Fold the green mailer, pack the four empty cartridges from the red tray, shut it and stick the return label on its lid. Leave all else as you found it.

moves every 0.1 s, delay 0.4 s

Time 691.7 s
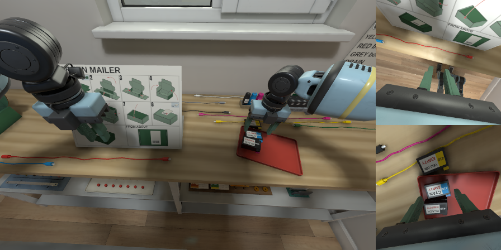C547 R568604336500600500598500481076e618536278 L443573303501600500600499500026e375524266

R500502500
hold
hold
R500500500500500500484
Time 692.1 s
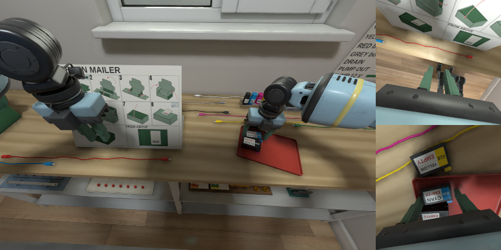C548 R568611336500600500598500482076e618540278 L443573303501600500600499500026e375524266

hold
hold
hold
hold
hold
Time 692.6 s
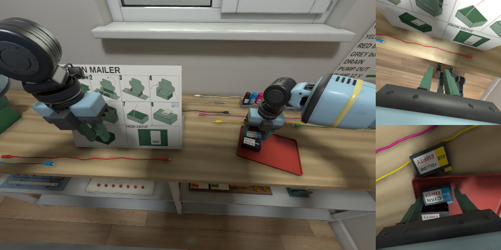C548 R568611336500600500598500482072e618541278 L443573303501600500600499500026e375524266

R500488500
R499476499500501500500
R493473490500504500500e504485496
R487480480500508500500e505487495
R483491474500510500500e505492495
R483502475500510500500
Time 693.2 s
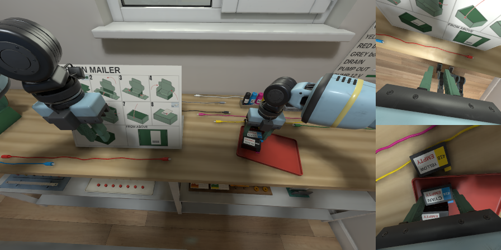C548 R568609336500600500598500482067e618540278 L443573303501600500600499500026e375524266

R489510484500506500500
R496511494
R500507499
hold
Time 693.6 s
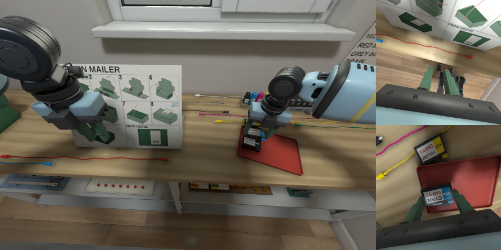C547 R564600329500600501596500472067e620534276 L443573303501600500600499500026e375524266

hold
R500500500500500500517
hold
hold
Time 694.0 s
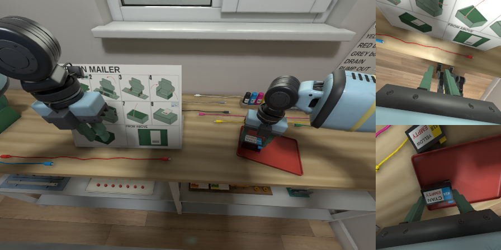C548 R561604324500600500594500467067e621536276 L443573303501600500600499500026e375524266

hold
R500498500
R500489500
R501479504
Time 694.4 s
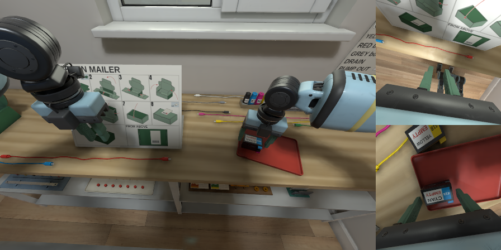C548 R561604324500600500594500467084e621536276 L443573303501600500600499500026e375524266

R508479520500495500500
R515486538499490500500
R520494549499487500500e482500515
R522499552500487500497e478501517
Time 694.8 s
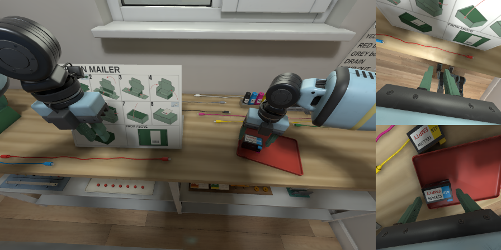C548 R562600325500600501594500467084e621534275 L443573303501600500600499500026e375524266

R520501546501488500500e478503516
R515500536501491500500
R508502519500495499500
R502501507
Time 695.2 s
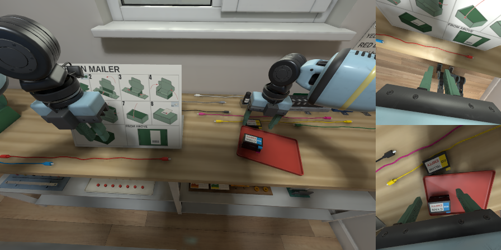C548 R568595341500600499598500481084e616533279 L443572303501600500600499500026e375523266

hold
R501500500501500500500
hold
R500500500
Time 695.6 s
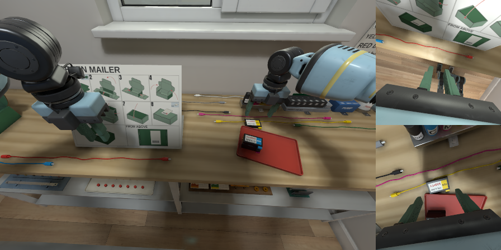C548 R572596354500600499600500492081e607535285 L443573303501600500600499500026e375524266

R499502500
R501513502
R502525504500499500500
R502529503
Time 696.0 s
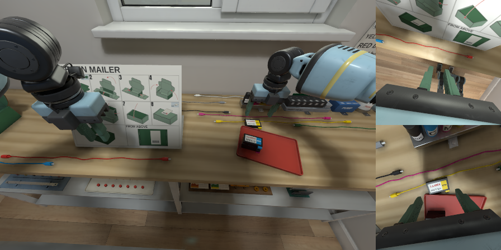C548 R573596354500600500600500492081e608535285 L443573303501600500600499500026e375524266

R501525501
R500519500
R500514500
hold
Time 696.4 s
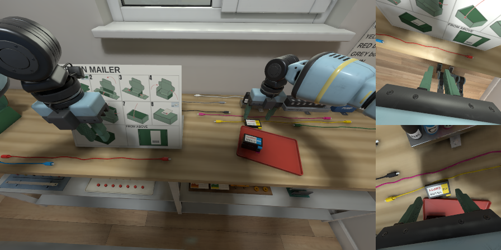C548 R573603355500600500600500493081e607538286 L443573303501600500600499500026e375524266

R500502500
hold
R500500500500500500479
hold
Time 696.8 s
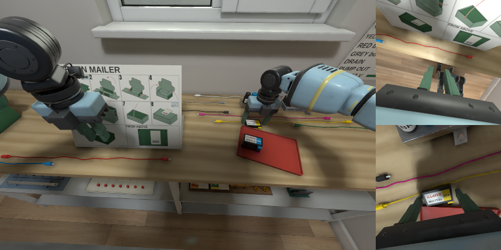C548 R573611355500600500600500493081e606543286 L443573303501600500600499500026e375524266

hold
hold
hold
R500500500500500500492
hold
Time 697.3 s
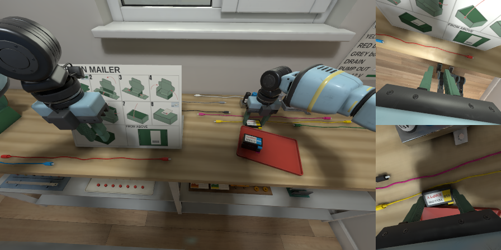C548 R573611355500600500600500493068e606543286 L443573303501600500600499500026e375524266

hold
R500489500
R500476499e503485498
R497465494500501500500e506479496
R494463487500503500500e510479493
R489475473500507500500
R483491460499511500500
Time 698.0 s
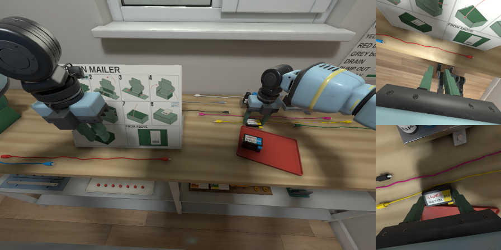C548 R573608355500600500600500493067e606542286 L443573303501600500600499500026e375524266

R481500454499513500500
R481502454500512500500e518495485
R483505460500510500500
R486508469499508501500
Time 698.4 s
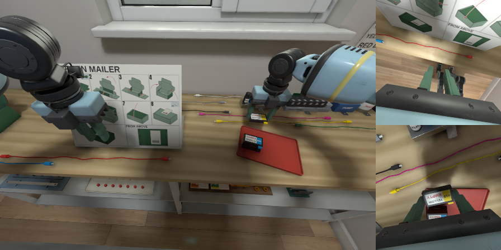C548 R569595344500600500599500483067e614534281 L443573303501600500600499500026e375524266

R493512483499505501500
R498510495
hold
R500502500
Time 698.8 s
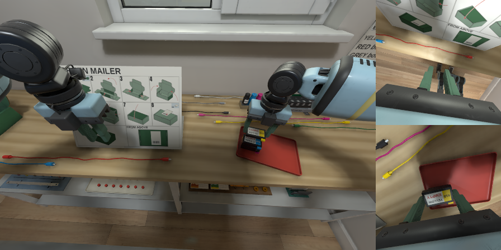C547 R563598329501600501595500470067e619534277 L443574303501600500600499500026e375524266

hold
hold
hold
R500501500500500500517
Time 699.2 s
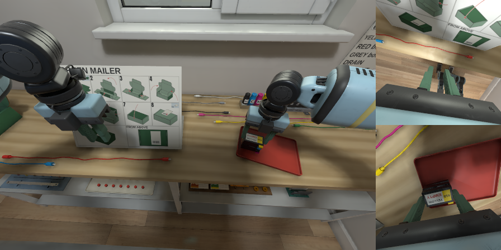C548 R562601326500600500594500467067e621536276 L443574303501600500600499500026e375524266

hold
hold
hold
hold
hold
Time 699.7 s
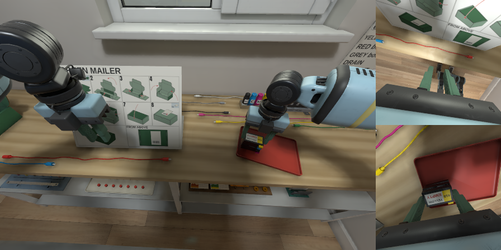C547 R562601326500600500594500467078e621536276 L443574303501600500600499500026e375524266

R500491500
R500483500500498500497
R499484500500490500500
R499490500500481500500
R500495500500475500497
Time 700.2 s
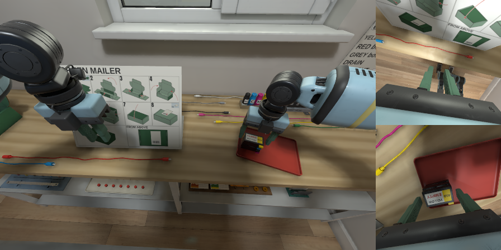C548 R562601326500600500594500467084e621536276 L443574303501600500600499500026e375524266

R501499500500471500494e501498499
R500500500500470500500
R500500500500469500497
R500500500499469500500
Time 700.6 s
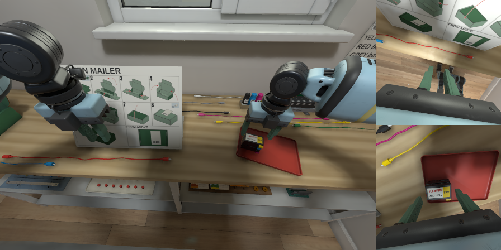C548 R561595326500600500599500486078e621534275 L443574303501600500600499500026e375524266

R500500500499470500497
R500500500500470500500e500500500
R500501500500470500496
R500500500500470500500
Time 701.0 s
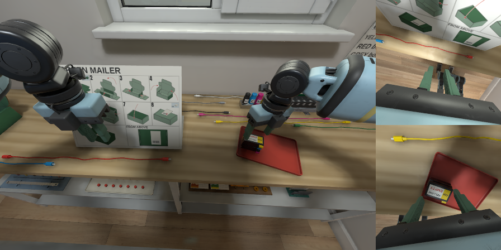C547 R562595325500600500595500531072e621533275 L443574303501600500600499500026e375524266

R500500500500469500497
R500500500500469500500e500499500
R500502500499472500500
R500513500500481500500
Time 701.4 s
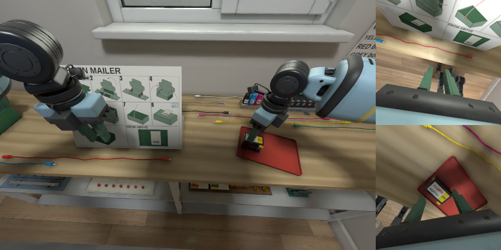C547 R562595326500600500568500573065e621535276 L443574303501600500600499500026e375524266

R500526499500492500500
R501531499500498500500
R500529500e498510502
R500524500
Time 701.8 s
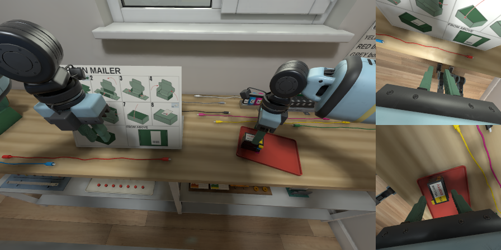C547 R562597326500600500535500594062e621536276 L443574303501600500600499500026e375524266

R500517500500500500468
R500510500
hold
R500500500
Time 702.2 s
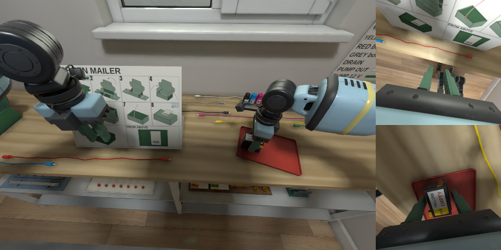C548 R562609326500600500533500594062e620540276 L443574303501600500600499500026e375524266

hold
hold
hold
hold
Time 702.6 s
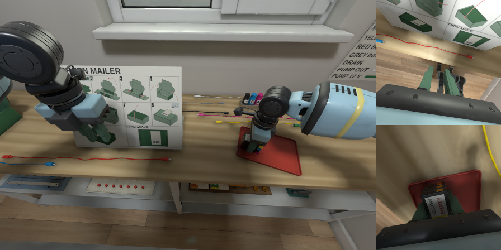C548 R562612326500600500533500594042e620542277 L443574303501600500600499500026e375524266

R500494500 Le500503500
R500488500
R500482500
R500478500
R500481500
R500486500
R500492500
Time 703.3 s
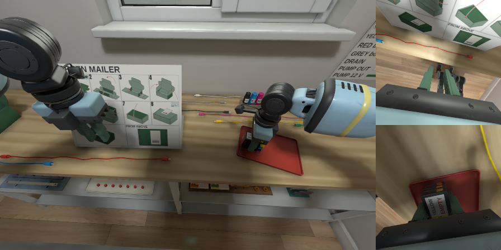C548 R562607325500600500534500594042e621540276 L443572303501600500600499500026e375523266

hold
hold
hold
R500489501
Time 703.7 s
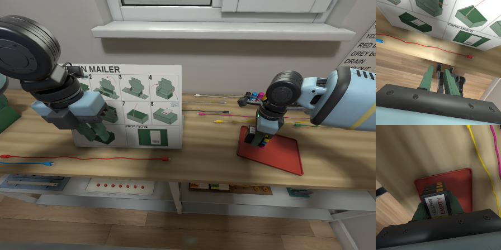C548 R562601325500600500533500594042e621538276 L443573303501600500600499500026e375523266

R499477500
R498466499e500483498 Le500500500
R496462497500501500500e499482499
R494468495500508500500e497485500
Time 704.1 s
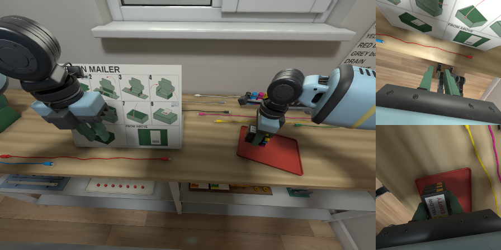C548 R562600325500600500533500594042e621537275 L443573303501600500600499500026e375523266

R492479493500515500500e498490500
R491486492500519500500e498491500
R490488491500521500500e497492501
R489491490500523500500e497493501
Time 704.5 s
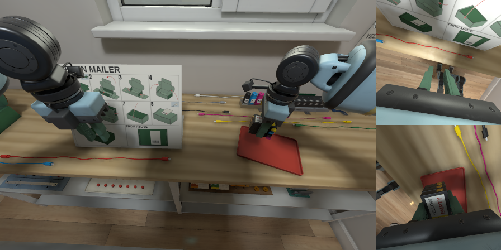C547 R561585324500600500535500594042e621531275 L443573303501600500600499500026e375523266

R488491490500523500500e497493501
R489492489500522500500e497494501
R488491489500522500500e497493501
R488492489500522500500e497493501
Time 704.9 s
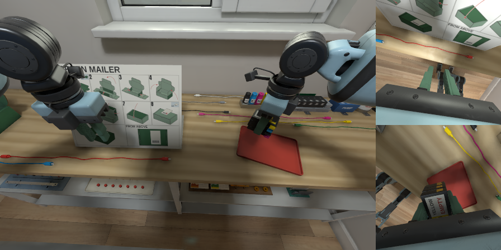C548 R557579320500600500561500579042e620527275 L443573303501600500600499500026e375523266

R487492489500522500500e495492502
R488492489500523500500e495493502
R488491489500523500500e495490501
R488491489500522501500
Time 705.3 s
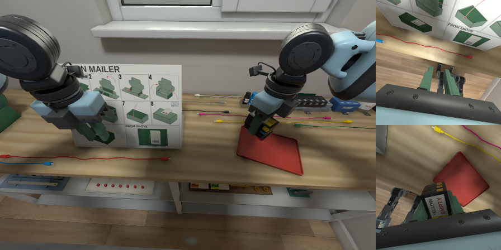C547 R551575315500600500586500551042e618524276 L443573303501600500600499500026e375523266

R488492489500522501500
R490493491500519500500
R492495493500514500500
R496497497500508500500
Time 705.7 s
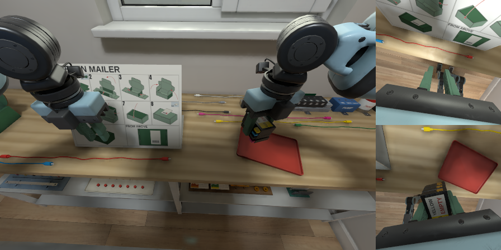C548 R546572310500600500598500520042e616520276 L443573303501600500600499500026e375523266

R499499499
hold
hold
hold
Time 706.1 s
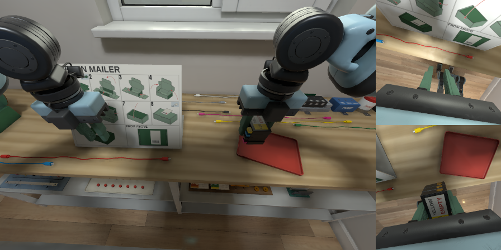C548 R543569307500600500600500499042e615518277 L443573303501600500600499500026e375523266

hold
B500502500
B500503500
B501505500
B501506500
B501507500
B501508500
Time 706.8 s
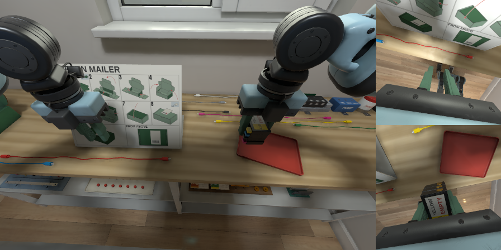C548 R543569307500600500600500498042e614518277 L443573303501600500600499500026e375523266

B501510500
B501510500
B501510500
B501510500
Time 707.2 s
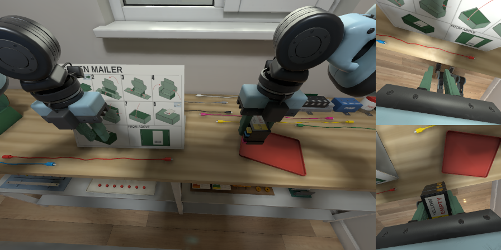C548 R543569307500600500600500498042e615518276 L443573303501600500600499500026e375523266

B501510500
B501510500
B501509500
B500507500
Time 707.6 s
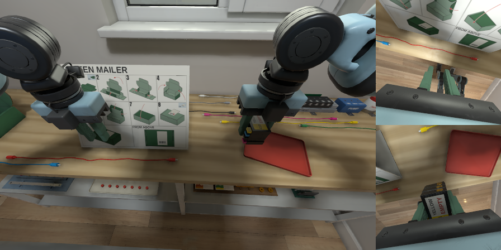C548 R543569307500600500600500498042e614518277 L443573303501600500600499500026e375523266

B500506500
B501505500
B501503500
hold
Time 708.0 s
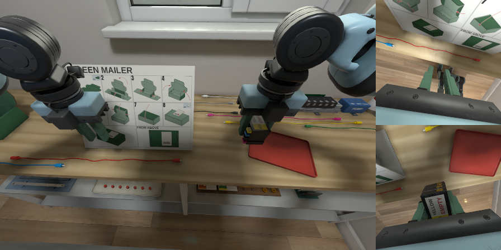C548 R543569307500600500600500498042e614518277 L443573303501600500600499500026e375523266

B500501500
B500502500
B500504500
B500505500
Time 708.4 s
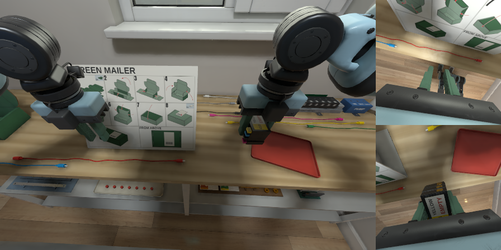C548 R543569307500600500600500498042e615518276 L443573303501600500600499500026e375523266

B501506500
B501507500
B501509500
B501510500
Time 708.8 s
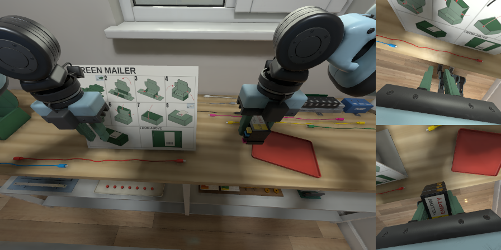C547 R543569307500600500600500498042e614518277 L443573303501600500600499500026e375523266

B501510500
B501510500
B501510500
B501510500
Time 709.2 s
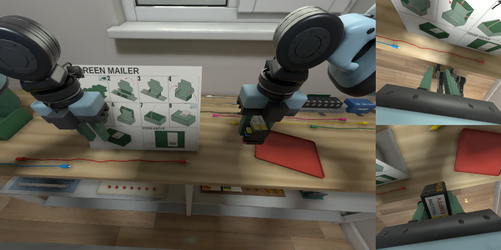C548 R543569307500600500600500498042e614518277 L443573303501600500600499500026e374523266

B501509500
B501508500
B501507500
B500507500
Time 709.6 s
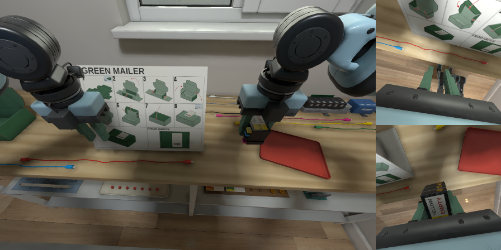C548 R543569307500600500600500498042e614518277 L443573303501600500600499500026e375523266

B500505500
B500503500
hold
B500501500
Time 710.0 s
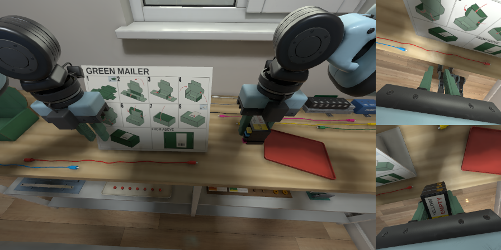C548 R543569307500600500600500498042e614518277 L443573303501600500600499500026e375523266

B501502500
B501504500
B501505500
B500506500
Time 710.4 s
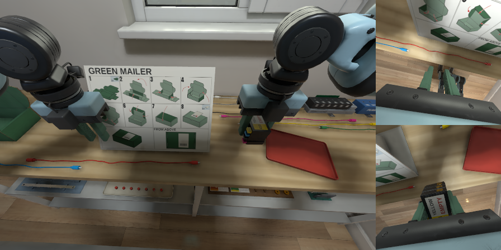C548 R543569307500600500600500498042e614518277 L443573303501600500600499500026e375523266

B500508500
B501509500
B501510500
B501510500
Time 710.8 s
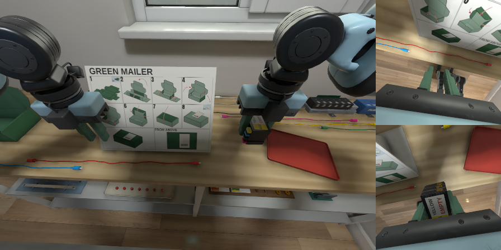C548 R543569307500600500600500498042e615518276 L443573303501600500600499500026e375523266

B501510500
B501510500
B501510500
B501509500
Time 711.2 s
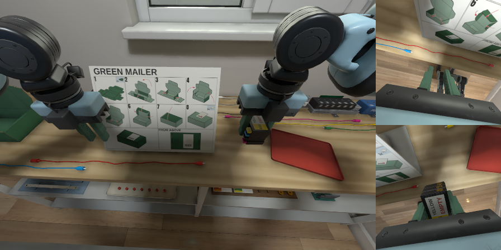C548 R543569307500600500600500498042e614518276 L443573303501600500600499500026e375523266

B501508501
B501507500
B501506500
B500505500
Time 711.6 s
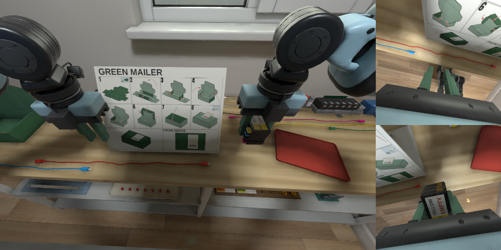C548 R543569307500600500600500498042e615518277 L443573303501600500600499500026e375523266

hold
B500501500
B501501500
B501502500
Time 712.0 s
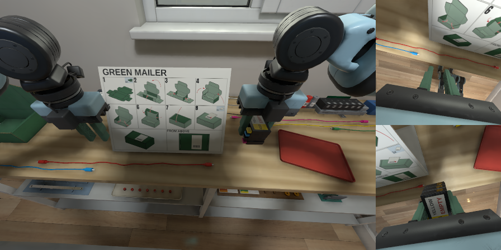C548 R543569307500600500600500498042e615518277 L443573303501600500600499500026e375523266

B500504500
B500506500
B501507500
B501508500
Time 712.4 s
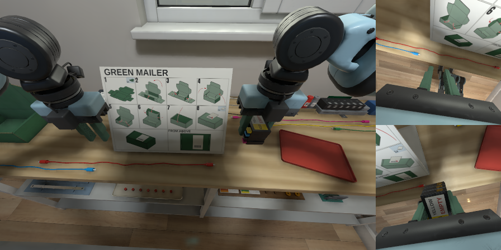C547 R543569307500600500600500498042e614518277 L443573303501600500600499500026e375523266

B501508500
B501509500
B501510500
B501511500
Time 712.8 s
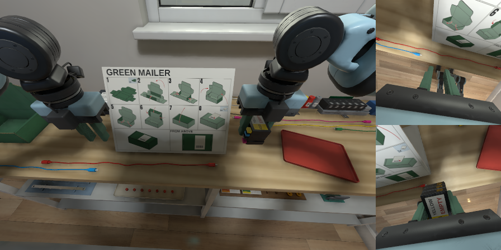C547 R543569307500600500600500498042e615518277 L443573303501600500600499500026e375523266

B501510500
B501510500
B501509500
B501508500
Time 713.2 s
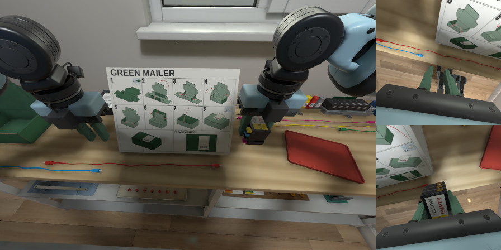C547 R543569307500600500600500498042e614518277 L443573303501600500600499500026e375523266

B501507500
B500506500
B500504500
B500503500
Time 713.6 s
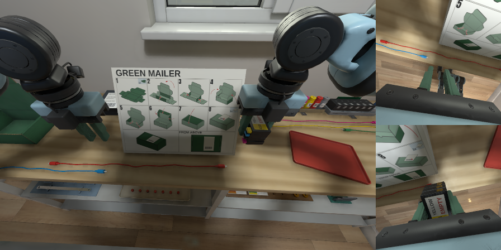C547 R543569307500600500600500498042e614518277 L443573303501600500600499500026e375523266

hold
hold
B501502500
B501504500
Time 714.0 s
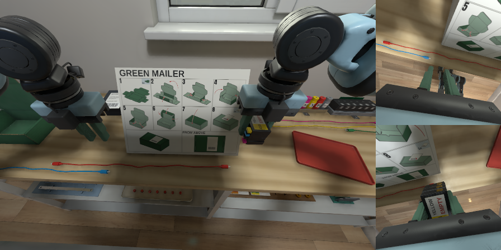C548 R543569307500600500600500498042e615518277 L443573303501600500600499500026e375523266

B501506500
B500507500
B500508500
B501509500
